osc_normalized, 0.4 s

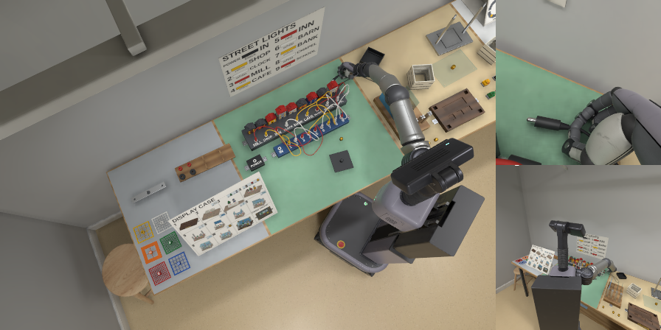R 562 -512 -2, 29 39 -87, 79 -61 0, 0, tips 15 32 90, 17 39 90, 6 38 53, -8 36 47. Base. Camera 295 443 1687, 22 -17 -96, -82 -56 -9

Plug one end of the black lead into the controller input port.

[0.000, 0.000, 0.000, 0.000, 0.000, 0.000, 0.72, -0.011, -0.129, 0.043, -0.024, 0.165, 0.049, -0.006, -0.010, 0.057, 0.000, -0.012, 0.050, 0.000, 0.000, 0.000]
